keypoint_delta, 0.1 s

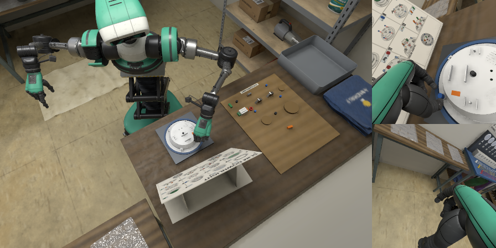R -690 857 651, 0 100 0, 2 0 -100, 55, tips 15 -1 125, 15 94 125, 6 43 74, -10 40 66, -22 39 60. L 33 1010 504, -1 100 0, 36 0 93, 11, tips 15 -29 125, 15 -65 125, 7 -43 71, -10 -41 64, -21 -39 59. Base. Camera 1870, -3 87 50, 100 3 0

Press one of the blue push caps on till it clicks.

R500500500500500496500500505t500500500i500500501m500500500r500500500l500500500 L504497510504500504501500495t500500500i500500500m500500502r500500501l500500499 B500500500
